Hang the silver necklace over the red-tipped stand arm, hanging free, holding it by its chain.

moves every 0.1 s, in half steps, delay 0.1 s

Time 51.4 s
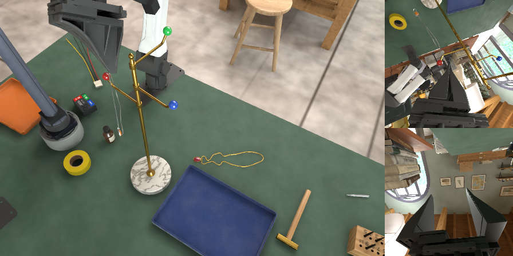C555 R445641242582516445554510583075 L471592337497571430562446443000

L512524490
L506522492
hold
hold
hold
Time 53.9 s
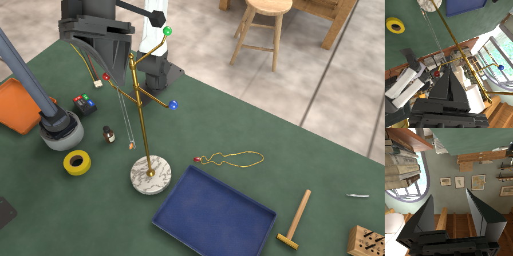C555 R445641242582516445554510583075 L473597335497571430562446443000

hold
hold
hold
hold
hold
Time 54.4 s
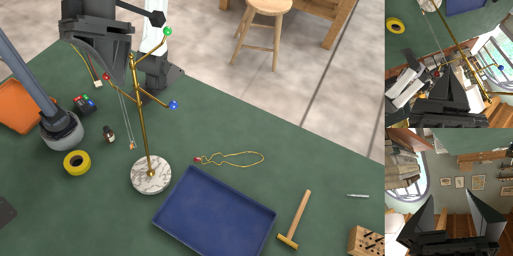C555 R445641242582516445554510583075 L473597335497571430562446443000

hold
hold
hold
hold
hold
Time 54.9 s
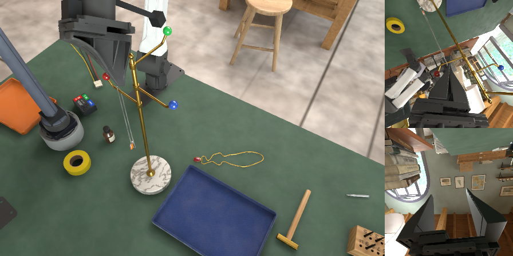C555 R445641242582516445554510583075 L473597335497571430562446443000

hold
hold
hold
hold
hold
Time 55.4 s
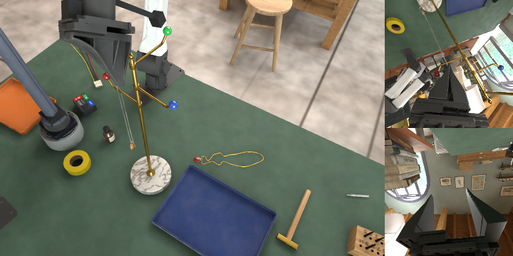C555 R445641242582516445554510583075 L473597335497571430562446443000

hold
hold
hold
hold
hold
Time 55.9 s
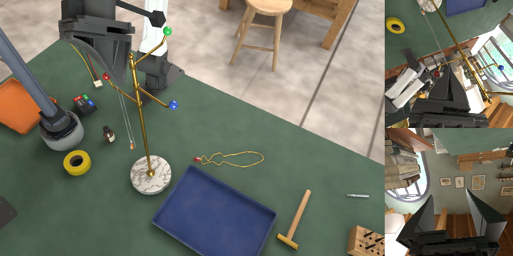C555 R445641242582516445554510583075 L473597335497571430562446443000

hold
L505496496498502499510
L506492492500500500515
L507492490
L505490491
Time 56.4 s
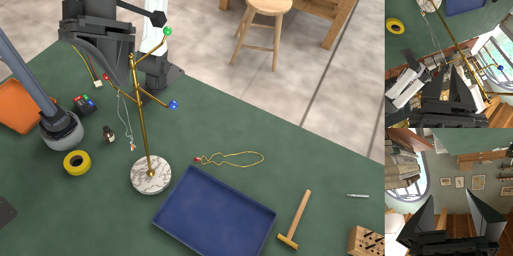C555 R445641242582516445554510583075 L474597335497571430562446443015

L500486496500504500500
L492476498500506500500
L478462500500512500500
L461448502500520500514
L436444505500530500500
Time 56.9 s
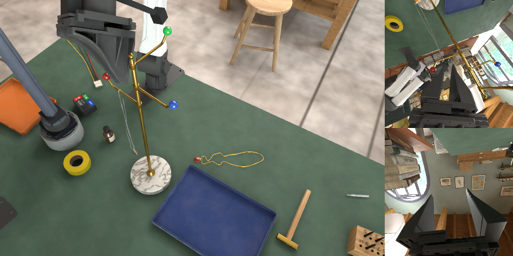C555 R445641243582516445554510583075 L472592334494571430560446441015

L422448507500536500527
L414458510501538498500
L416468511503538499503
L431478512503532499500
L450486510500524500500
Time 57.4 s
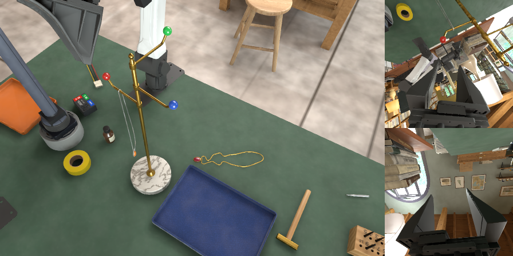C555 R445641242582516445554510583075 L457582335477571433544446428045

L471492508500514500500
hold
hold
hold
hold
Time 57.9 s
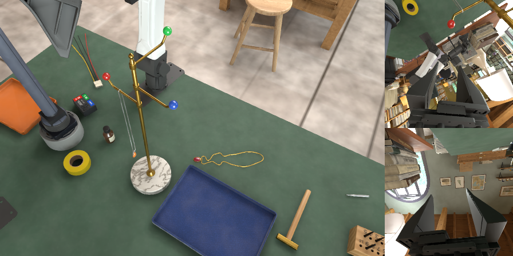C555 R445641242582516445554510583075 L452581336472570435539446425045

hold
hold
hold
hold
hold
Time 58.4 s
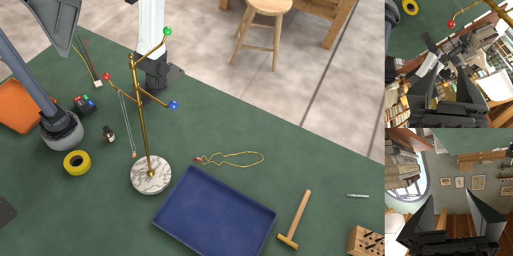C555 R445641242582516445554510583075 L452581336472570435539446425045

hold
hold
hold
hold
hold
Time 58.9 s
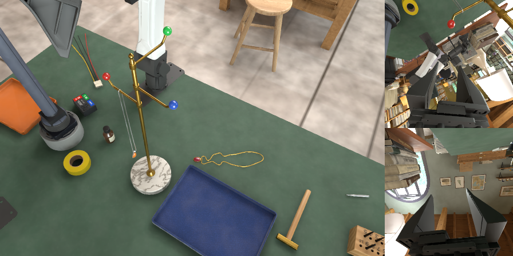C555 R445641242582516445554510583075 L452581336472570435539446425045

hold
hold
hold
hold
hold
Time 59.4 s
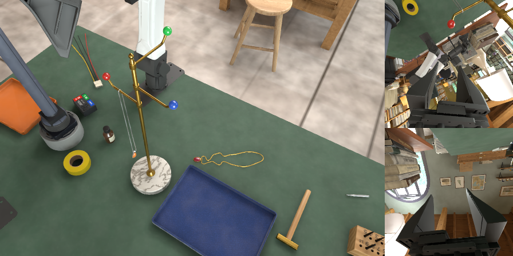C555 R445641242582516445554510583075 L452581336472570435539446425045

done
